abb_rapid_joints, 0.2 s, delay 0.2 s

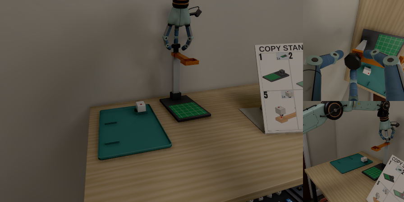R joints 7 56 34 1 66 -168, 755 -89 260, 31 -4 -95, -90 31 -31, 49, tips 0 -33 147, 28 17 147, -28 16 146. Torso joints 305. Base. Camera -3 222 355, 89 -23 -39, -26 -96 -4
MoveAbsJ [6.7,56.2,34.0,0.5,65.7,-168.5], vmax, fine, tool0;
g_MoveTo 49.4;
Set_thumb [0.0,-33.0,146.6];
Set_index [28.5,16.6,146.5];
Set_middle [-28.0,15.8,146.4];
Set_torso [304.5];
Set_base [0.0,0.0,0.0];

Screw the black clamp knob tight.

MoveAbsJ [6.7,55.4,35.6,0.6,64.3,-166.8], vmax, fine, tool0;
g_MoveTo 39.3;
Set_thumb [0.0,-27.0,146.7];
Set_index [24.5,14.6,146.5];
Set_middle [-24.0,13.8,146.4];
Set_base [0.1,0.0,0.0];
